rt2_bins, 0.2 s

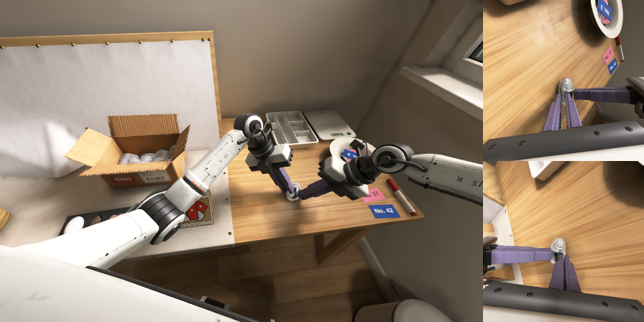R 494 -94 28, 5 50 -86, -8 -86 -50, 2. L 502 -41 30, -6 -55 -83, -9 -83 56, 11. Base. Head 15 48. Camera 145 21 530, 65 17 -74, 26 -97 0

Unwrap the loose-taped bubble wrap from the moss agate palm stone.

0 128 128 128 128 128 128 255 128 128 127 128 127 127 245 128 128 128 128 128
